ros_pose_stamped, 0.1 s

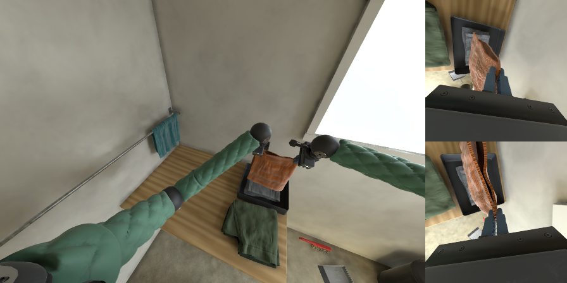R 723 -337 1181, 50 5 -87, 85 -21 48, 5. L 766 -157 1181, 44 -18 -88, 86 -21 47, 6. Base. Head 9 37. Camera 151 6 1705, 78 12 -61, 15 -99 -1
right_pose: {position: {x: 0.7233, y: -0.3373, z: 1.1806}, orientation: {x: 0.747, y: 0.612, z: 0.217, w: 0.142}}
right_gripper: {position: 0.0048}
left_pose: {position: {x: 0.7665, y: -0.1575, z: 1.1806}, orientation: {x: 0.768, y: 0.591, z: 0.123, w: 0.213}}
left_gripper: {position: 0.0064}
base: {forward: 0.0000, left: 0.0000, turn_left: 0.000}
head: {pan: 0.149, tilt: 0.650}

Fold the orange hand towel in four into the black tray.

right_pose: {position: {x: 0.7152, y: -0.3341, z: 1.1647}, orientation: {x: 0.755, y: 0.612, z: 0.203, w: 0.123}}
right_gripper: {position: 0.0000}
left_pose: {position: {x: 0.7590, y: -0.1551, z: 1.1645}, orientation: {x: 0.774, y: 0.593, z: 0.110, w: 0.195}}
left_gripper: {position: 0.0050}
